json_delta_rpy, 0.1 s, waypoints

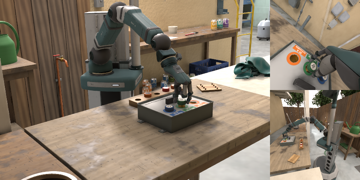R 568 484 84, 1 -1 -100, 72 69 0, 9, tips -1 29 125, 32 62 126, 7 44 70. Base. Camera 1771 571 511, -93 -21 -30, -21 98 -3

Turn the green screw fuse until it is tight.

{"arm": {"position": {"x": 0.4, "y": -0.1, "z": 0.1}, "rotation": {"roll": 0.1, "pitch": 0.0, "yaw": 0.2}, "grip": 0.00, "thumb": {"thumb_x": 11.8, "thumb_y": 7.5, "thumb_z": -1.3}, "index": {"index_x": -8.1, "index_y": -9.2, "index_z": -3.0}, "middle": {"middle_x": 0.0, "middle_y": 0.0, "middle_z": -0.9}}}
